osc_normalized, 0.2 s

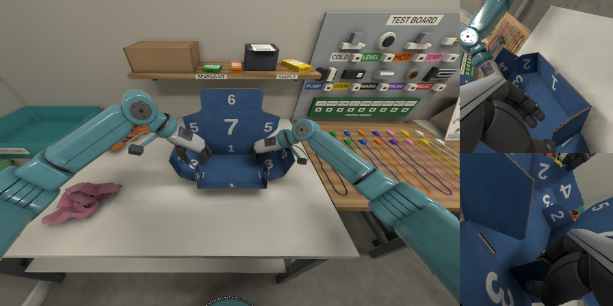R 634 -121 828, 36 6 -93, 4 100 8, 0, tips 13 43 122, 21 55 124, 4 56 124. L 523 116 922, 18 9 -98, -4 100 9, 29, tips 15 -25 124, 21 -69 126, 4 -69 125. Base. Head 0 44. Camera 180 0 1287, 72 0 -69, 0 -100 0

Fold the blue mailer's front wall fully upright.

[0.000, 0.000, 0.000, 0.000, 0.000, 0.000, 1.00, 0.000, 0.000, 0.000, 0.000, 0.000, 0.000, 0.000, 0.000, 0.000, 0.002, -0.001, -0.060, 0.000, 0.000, 0.000, 0.50, -0.001, -0.021, -0.002, 0.000, 0.014, 0.001, 0.000, 0.008, 0.000, 0.000, 0.000, 0.000, 0.000, 0.000]
